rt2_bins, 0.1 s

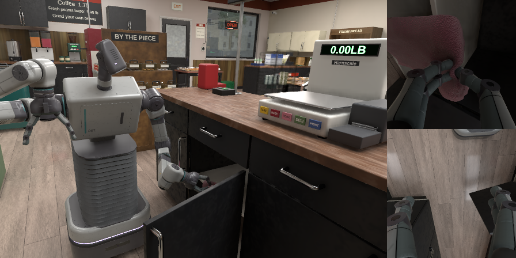R 489 -252 879, 0 0 -100, 0 100 0, 126, tips 0 -75 146, 12 74 147, -12 74 147. L 491 446 494, 19 85 -49, 12 47 87, 0, tips 0 12 146, 12 -6 145, -12 -4 145. Camera 1464 -238 1185, -82 49 -30, 50 86 3

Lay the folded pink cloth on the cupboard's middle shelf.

0 128 128 128 128 128 128 0 128 128 128 128 128 128 128 128 128 128 135 127 131 126 132 255 128 128 128 128 128 128 128 128 128
